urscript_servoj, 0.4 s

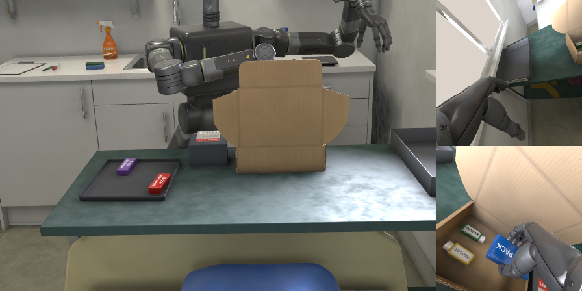R joints 90 18 -80 92 49 -104 94, 555 -65 122, 0 0 -100, 87 -49 0, 53, tips 14 8 124, 21 77 125, 4 77 125, -12 77 122, -27 72 109. L joints 72 73 -21 105 78 -104 21, 422 432 300, 0 0 -100, -100 0 0, 96, tips 15 12 123, 21 -106 124, 4 -106 125, -13 -107 122, -28 -104 102. Torso joints 255. Base. Camera 2008 -948 628, -85 41 -32, 45 89 -4
servoj([1.5654, 0.3206, -1.3892, 1.5991, 0.8481, -1.8209, 1.6375]) # right
rq_move(114) # right
set_thumb([0.014, 0.008, 0.124]) # right
set_index([0.021, 0.077, 0.125]) # right
set_middle([0.004, 0.077, 0.125]) # right
set_ring([-0.012, 0.077, 0.122]) # right
set_little([-0.027, 0.072, 0.109]) # right
servoj([1.2563, 1.2741, -0.3680, 1.8343, 1.3695, -1.8144, 0.3701]) # left
rq_move(0) # left
set_thumb([0.015, 0.012, 0.123]) # left
set_index([0.021, -0.106, 0.124]) # left
set_middle([0.004, -0.106, 0.125]) # left
set_ring([-0.013, -0.107, 0.122]) # left
set_little([-0.028, -0.104, 0.102]) # left
set_torso([0.255])
set_base([0.000, 0.000, 0.0000])

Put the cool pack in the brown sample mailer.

servoj([1.4727, 0.3264, -1.4629, 1.5933, 0.7710, -1.7306, 1.6884]) # right
rq_move(154) # right
set_thumb([0.015, 0.024, 0.123]) # right
set_index([0.021, 0.070, 0.124]) # right
set_middle([0.004, 0.070, 0.124]) # right
set_ring([-0.013, 0.075, 0.121]) # right
servoj([1.2521, 1.2758, -0.3680, 1.8342, 1.3697, -1.8112, 0.3701]) # left
